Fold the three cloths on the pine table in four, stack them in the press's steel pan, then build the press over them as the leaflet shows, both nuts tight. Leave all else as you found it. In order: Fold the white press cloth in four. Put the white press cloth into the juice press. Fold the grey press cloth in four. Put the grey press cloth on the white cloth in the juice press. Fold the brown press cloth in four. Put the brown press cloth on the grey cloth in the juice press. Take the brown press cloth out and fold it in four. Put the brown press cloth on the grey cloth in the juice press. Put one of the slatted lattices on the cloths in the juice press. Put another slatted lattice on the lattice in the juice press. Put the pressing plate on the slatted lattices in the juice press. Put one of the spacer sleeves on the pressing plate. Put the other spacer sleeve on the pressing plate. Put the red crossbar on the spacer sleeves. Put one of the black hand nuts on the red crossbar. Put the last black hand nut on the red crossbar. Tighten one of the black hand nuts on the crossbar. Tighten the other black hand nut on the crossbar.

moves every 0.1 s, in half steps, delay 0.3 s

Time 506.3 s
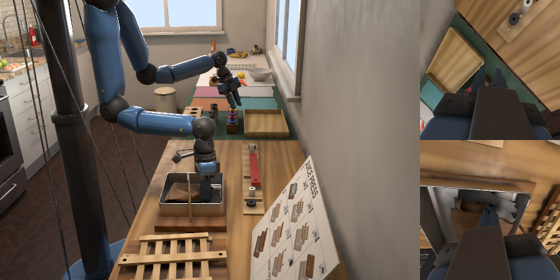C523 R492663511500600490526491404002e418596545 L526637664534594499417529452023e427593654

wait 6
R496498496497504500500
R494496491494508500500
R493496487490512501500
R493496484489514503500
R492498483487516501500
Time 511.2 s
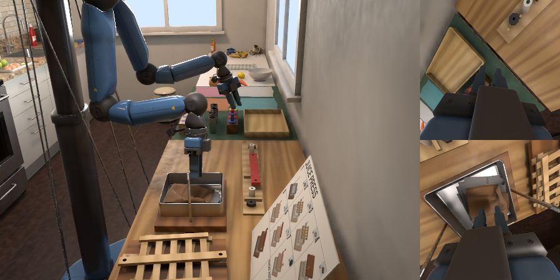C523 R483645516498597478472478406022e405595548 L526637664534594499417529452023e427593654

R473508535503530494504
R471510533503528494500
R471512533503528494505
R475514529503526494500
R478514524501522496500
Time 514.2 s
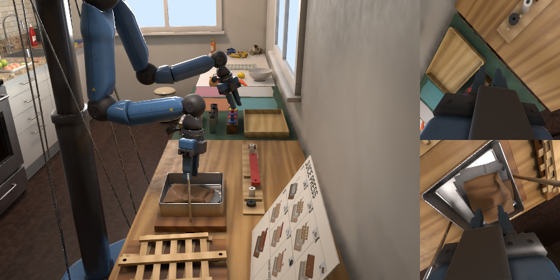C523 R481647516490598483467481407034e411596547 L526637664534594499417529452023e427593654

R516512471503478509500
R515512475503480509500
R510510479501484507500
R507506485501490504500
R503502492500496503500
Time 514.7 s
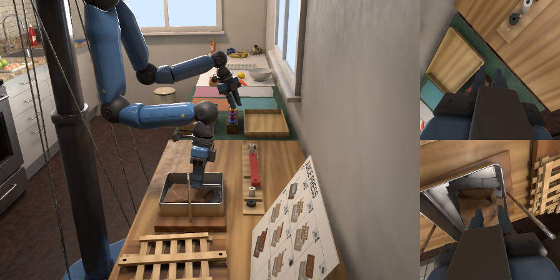C523 R486650506484597483492482402034e421596544 L526637663534594499417529452023e427593654

R501500499
hold
hold
hold
hold
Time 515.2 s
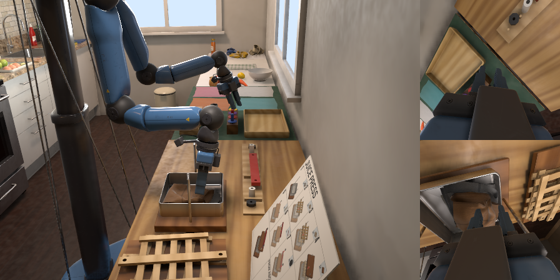C523 R488652504482597483499482402037e424596543 L526637663534594499417529452023e427593654

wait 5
R501506499503500500494
R504514499504500499485
R504522499504500499500
R504528499504500499500
R500532497503500500500
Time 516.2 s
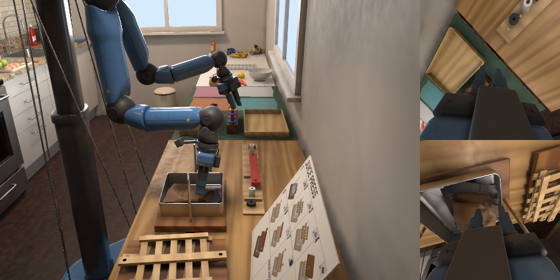C523 R488653504482597484499484401037e424596543 L526637664534594499417529452023e427593654

R499530499
R499522499
R499514499
hold
hold
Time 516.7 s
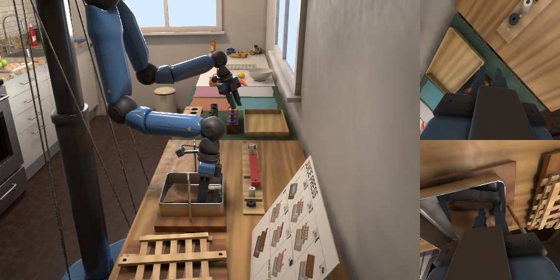C523 R488660503482597487499486401022e425596542 L526637663534594499417529452023e427593654

hold
R499500501500500500491
hold
hold
hold
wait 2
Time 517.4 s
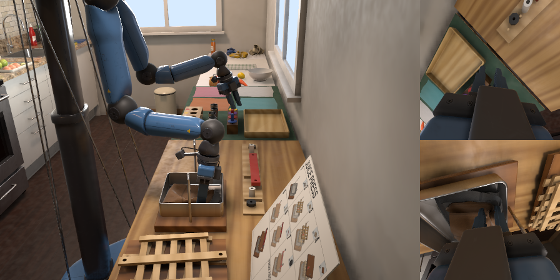C523 R488662503483598486499486401016e425596542 L526637664534594499417529452023e427593654

R499500499500500500493
R499500499500500500493
R500500500500500500495
hold
hold
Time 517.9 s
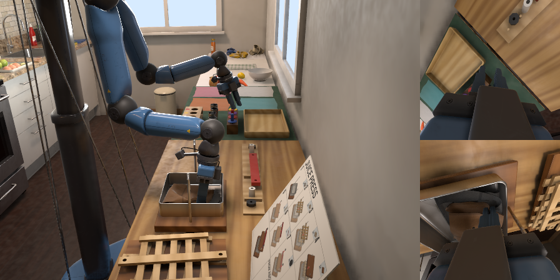C523 R488662503483598486499486401003e425596542 L526637663534594499417529452023e427593654

hold
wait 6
R500490503
R500480506500500497500
R500472506500500494500
R500464508500500494500
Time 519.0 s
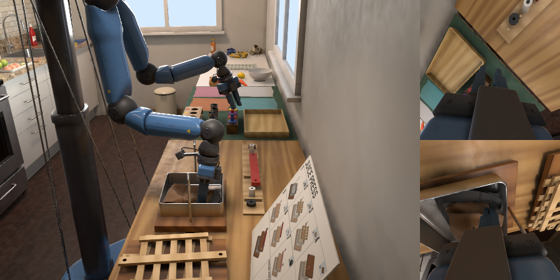C523 R488662503483598486499486401002e425596542 L526637663534594499417529452023e427593654

R500460511500500494500
R501462510500498494500
R501472507
R501482504500500497500
R499492501
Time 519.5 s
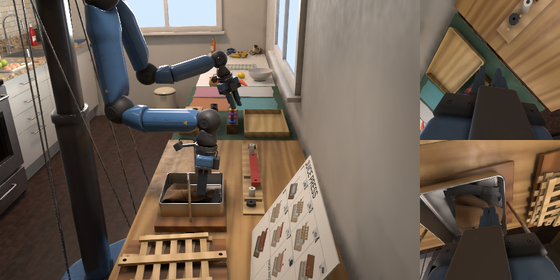C523 R488653505487598486498486401002e422596543 L526637664534594499417529452023e427593654

hold
R500498500
hold
R500500500
hold
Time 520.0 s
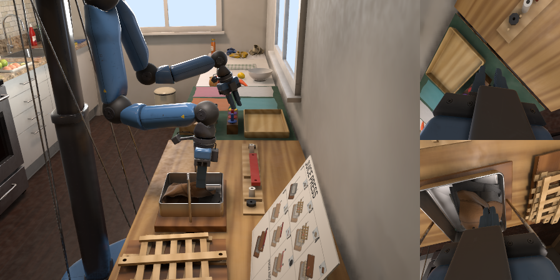C523 R488649506489599486498486401002e420596544 L526637663534594499417529452023e427593654

hold
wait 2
R497490503500496500500 L501486504494502497503
R494482506501490499500 L506470509489504494508
R490474507501484499500 L508456514483504491500
R489470508501480499500 L508446517478504491506
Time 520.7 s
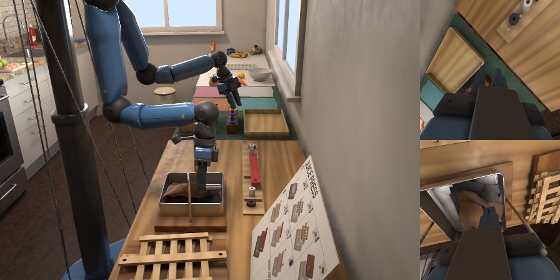C523 R488649506489599486499486401002e420596544 L526636663534594498417529452023e427593654

R490468510501478496500 L505442517475504491500
R490468510501476496500 L505442514473504490504
R490468510503474497500 L506442509473504490500
R491470508503474497500 L503444503473504490505
R493474507501476499500 L500448500472506494500
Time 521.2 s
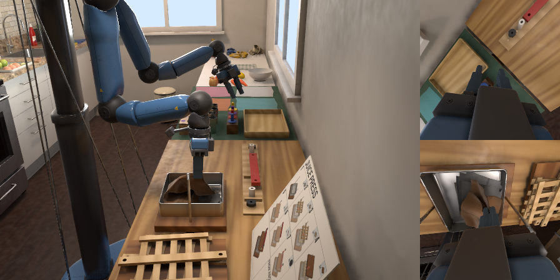C523 R486641509495599486516487402002e416596546 L528623668541589479418527450040e429592658

R493476507501478499500 L497452497470508498505
R493476507501476499500 L493454496472508499500
R491478506499476499500 L490454496473508501505
R491480506499476499500 L487456496472508502500
R494480506500476500500 L485458495470508501503
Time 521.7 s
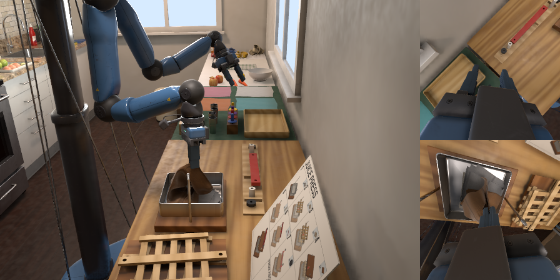C523 R483633511500599488538489408002e412596547 L528608668545577454416518448050e432590664

R496482504500480500500 L485464495473506501500
R497486503499482499500 L486470497479506501500
R497492503499486499500 L489478497483504500500
R499494501500490500500 L490484498486504500500
R499496501500494500500
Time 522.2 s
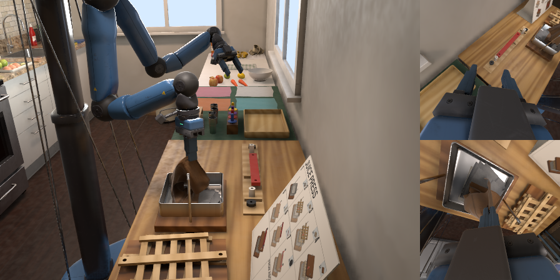C523 R482628512504599487558487420002e409595549 L524596667540562432413503451058e435588669

L500498500499500501503
L500500500500500500500
hold
hold
hold
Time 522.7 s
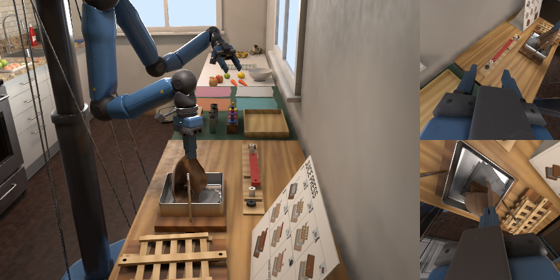C523 R481627513505599487562487423002e409595549 L522594667539557428412500453058e435588670

hold
hold
hold
hold
hold
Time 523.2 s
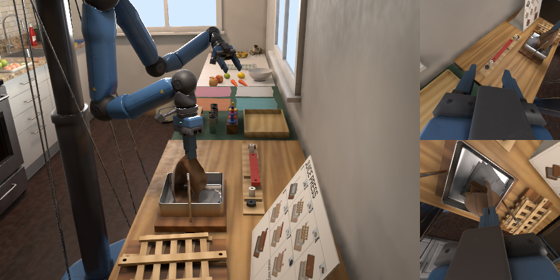C523 R482627513505599487562487423002e409595549 L522594667539557428412500453061e435588670

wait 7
R501500501 B499499500
R504500504
R503500506 B498498499
R503500506 B497497499
R504498507 B497496499
R506498509500498500500 B497496499
R508500511 B497496498
R508500514 B496495498
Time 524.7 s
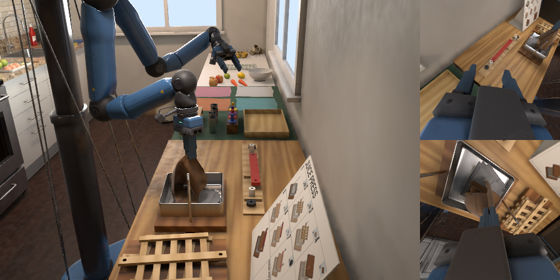C523 R482627513505599487562487422002e408595547 L522594665539557428412500453061e434588669

R510500516 B496494498
R511500517501498499500 B495494498
R511500517 B495494498
R511498517 B494493497
R512498519 B494492497
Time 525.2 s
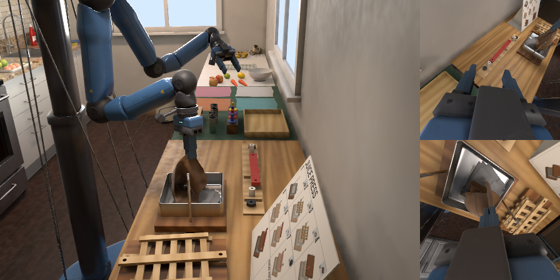C523 R482627513505599487562487423002e407596543 L521594662538557427411500453061e434588666

R515500521500498500500 B493492497
R514500523 B493492497
R515500524501498501500 B493491497
R517500526 B493490497
R517498526501498499500 B492490496
